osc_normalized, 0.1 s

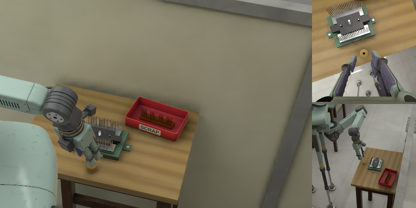R 491 -244 76, 25 -23 -94, -63 -78 2, 40. Base. Camera -457 -253 1065, 75 -13 -65, -12 -99 7

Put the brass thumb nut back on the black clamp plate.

[0.015, -0.012, -0.006, 0.057, 0.085, 0.079, 0.32, 0.000, 0.000, 0.000]
